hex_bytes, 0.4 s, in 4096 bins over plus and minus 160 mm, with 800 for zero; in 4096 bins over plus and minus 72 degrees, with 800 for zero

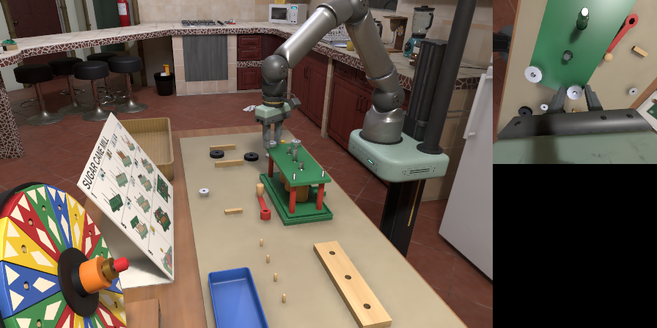R 82 437 1030, 0 100 0, -72 0 -69, 37. Base. Camera 592, 0 45 90, 100 -1 0

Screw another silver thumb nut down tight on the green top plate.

8008008008067FF436B7A800800800
